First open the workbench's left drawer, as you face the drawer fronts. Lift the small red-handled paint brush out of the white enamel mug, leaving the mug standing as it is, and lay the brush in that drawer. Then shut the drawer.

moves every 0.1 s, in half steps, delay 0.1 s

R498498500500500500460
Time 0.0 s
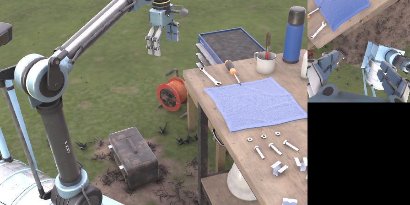C534 R497667587500600500448500415120

R502510500502502498460
R506528497506506491460
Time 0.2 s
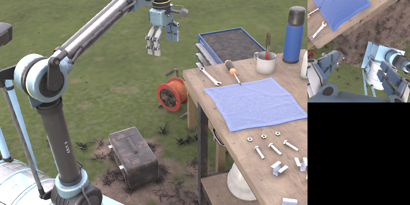C534 R498667587501600501448501415120

R513550492511512484500
R520568486514516479500
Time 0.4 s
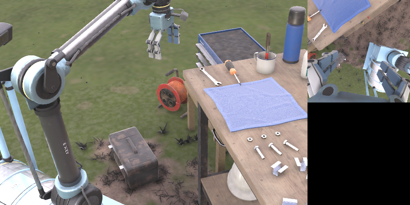C534 R499672586506600504444507417120

R523580483518518476500
R525584483520518474460
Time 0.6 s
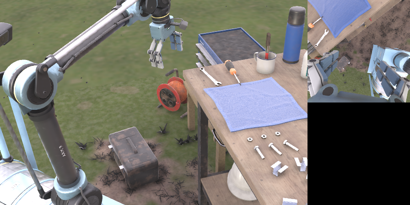C534 R501679584512599508441514420110

R527584481519518472460
R527584481519520472460
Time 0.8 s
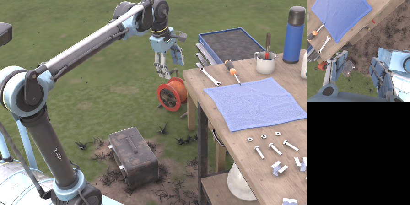C534 R505690582525596515437528427064

R525586481520520474471
R525586483520520474500
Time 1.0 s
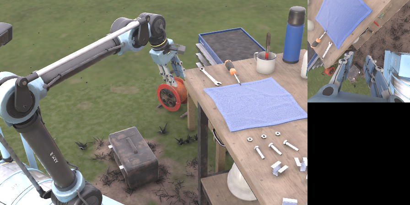C534 R507697580533592519436537433036

R525586481519520472500
R525584481519520472500
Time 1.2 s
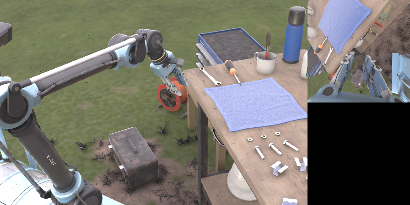C534 R511709578546586523435550442036

R525584481520520474500
R527584481518520474500
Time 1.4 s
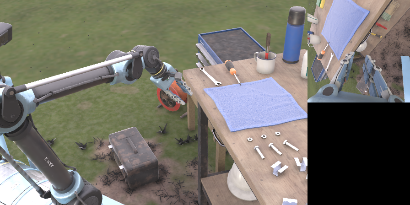C534 R513716576553581525436558449036

R527586481518520474500
R525586481519520472500
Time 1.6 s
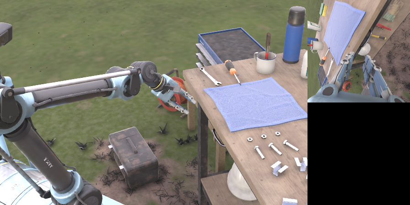C534 R517727573565572527440569460036

R525584481520520474500
R525584481518520474500
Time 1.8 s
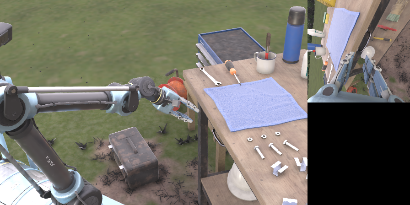C534 R519734572571565527444576467036

R525580481518520476500
R521574482516518477500
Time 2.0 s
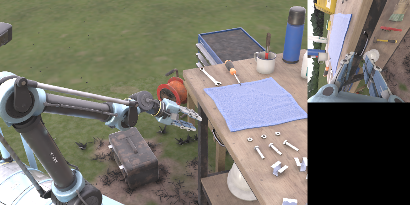C534 R522743570579556526449583476036

R517562485513516481500
R513544492510512488500
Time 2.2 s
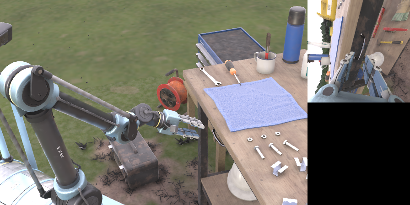C534 R525751567585547524456588485036

R505526495505506493500
hold
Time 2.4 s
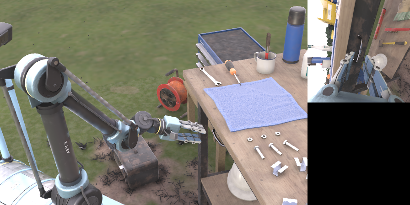C534 R526756566588542522460591490036

hold
hold
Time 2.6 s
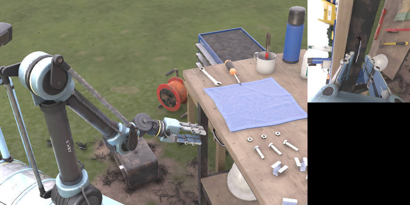C534 R526756566588542522460591490036

hold
hold
R497498505
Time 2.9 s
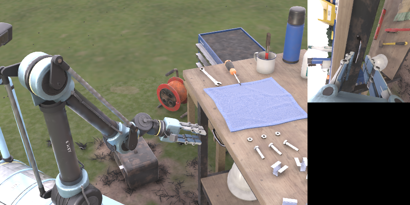C534 R526756566588542522459591489036

hold
R497498505
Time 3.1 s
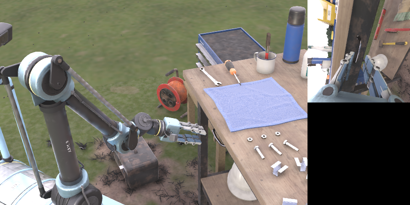C534 R526756566588542522459591489036

hold
hold
R516508507502500498500
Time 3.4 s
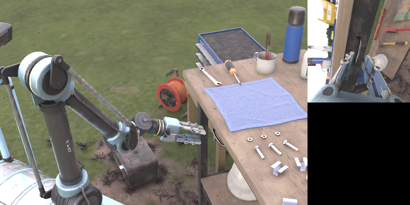C534 R526756566588542522459591489036

R535516512501500496500
R550522515501502494500
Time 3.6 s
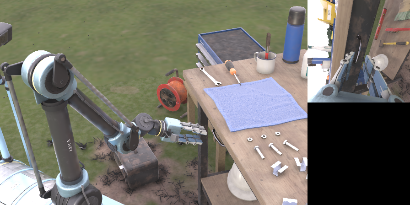C534 R530758568589540522461591490036

R551522513501502494500
R547522514501500496500
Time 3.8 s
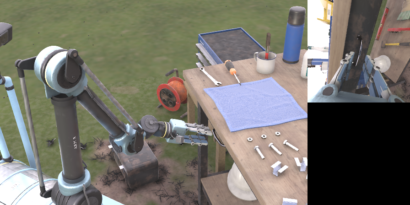C534 R536760569590538522463592491036

R539518511
R532512510
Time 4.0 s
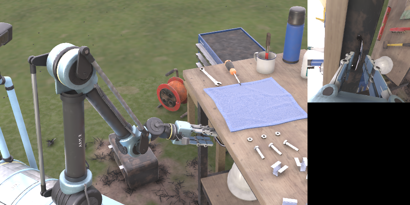C534 R539762570590537523464593491036

R528510509
R516506507
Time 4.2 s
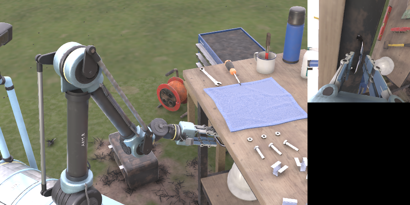C534 R544764571590537523464593491036

hold
hold
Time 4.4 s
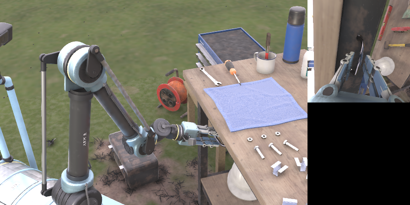C534 R545764571590537523464593491036

R496498503500500500464
hold
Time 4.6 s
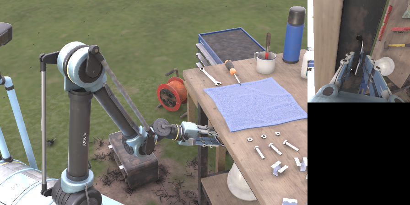C534 R544764571590538523464593491035

hold
hold
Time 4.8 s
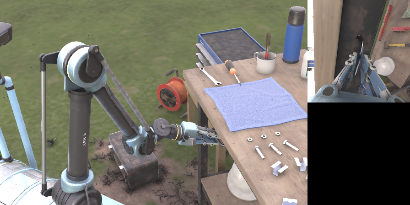C534 R544765571590538523463593491011

hold
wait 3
R481496497
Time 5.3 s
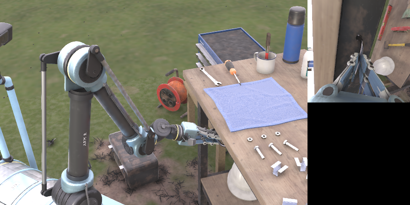C534 R544765571590538523463593492011

R464496492
R445496488498500500500
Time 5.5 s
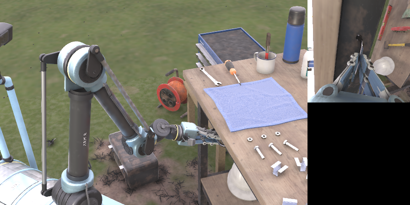C534 R543765571590537523464593492011

R432496484498500502500
R419496480497500505500
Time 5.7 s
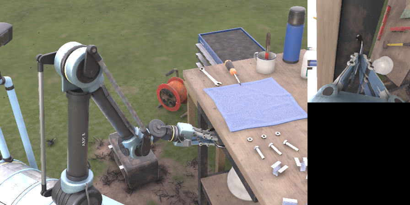C534 R538765570590537522464593492011

R415496479497500507500
R412496478496500509500
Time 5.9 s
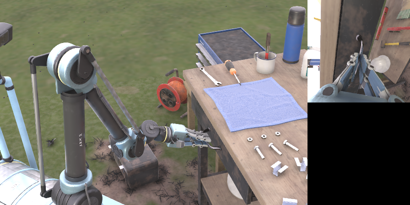C534 R531764568589539522462592491011

R412496478496498509500
R410496478496498509500
